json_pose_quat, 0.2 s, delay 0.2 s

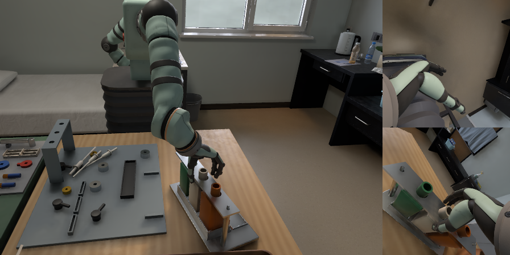R 116 -724 1015, 1 -4 -100, 96 29 0, 53, tips 13 7 104, 20 72 105, 5 74 106. L 145 239 812, 82 -57 -10, -7 -27 96, 81, tips 13 10 103, 18 -89 104, 3 -90 105. Base. Camera -29 -1282 1469, 16 86 -47, 99 -16 4
{"right": {"position": [0.116, -0.724, 1.015], "rotation": [0.014, 0.596, 0.803, -0.013], "gripper": 0.053, "thumb": [0.013, 0.007, 0.104], "index": [0.020, 0.072, 0.105], "middle": [0.005, 0.074, 0.106]}, "left": {"position": [0.145, 0.239, 0.812], "rotation": [0.549, 0.696, 0.255, 0.387], "gripper": 0.081, "thumb": [0.013, 0.010, 0.103], "index": [0.018, -0.089, 0.104], "middle": [0.003, -0.090, 0.105]}, "base": [0.000, 0.000, 0.000]}

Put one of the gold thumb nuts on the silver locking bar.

{"right": {"position": [0.115, -0.723, 1.035], "rotation": [0.015, 0.593, 0.805, -0.012], "gripper": 0.052, "index": [0.020, 0.071, 0.105], "middle": [0.005, 0.071, 0.106]}, "left": {"position": [0.145, 0.240, 0.812], "rotation": [0.550, 0.695, 0.255, 0.387]}}
